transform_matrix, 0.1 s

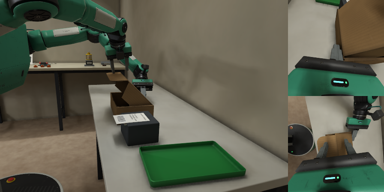R 614 15 1023, 7 44 -90, 97 20 17, 55. L 735 42 872, 2 -85 -52, -100 -3 0, 0. Base. Camera 633 -912 1156, 10 96 -27, 99 -10 3
right matrix: -0.251 0.965 0.069 0.614 0.878 0.198 0.436 0.015 0.407 0.170 -0.897 1.023; gripper: 0.055
left matrix: 0.016 -1.000 0.023 0.735 -0.522 -0.028 -0.852 0.042 0.853 0.002 -0.523 0.872; gripper: 0.000
base: 0.000 0.000 0.000

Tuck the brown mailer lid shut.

right matrix: -0.258 0.963 0.083 0.614 0.878 0.197 0.437 0.015 0.404 0.186 -0.896 1.002
left matrix: 0.016 -1.000 0.021 0.732 -0.522 -0.026 -0.852 0.040 0.853 0.002 -0.523 0.871
